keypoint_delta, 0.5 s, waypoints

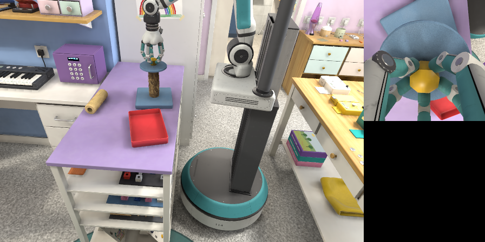R -125 468 1160, 0 100 0, 29 0 -96, 33, tips 0 -24 146, 22 -8 146, 14 19 146, -15 20 146, -22 -7 145. Base. Camera 1505, 3 59 81, 100 -4 0

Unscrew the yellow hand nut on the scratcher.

R500499500479500462520500537t500510495i489505494m493489494r507489494l513504493 B500500500
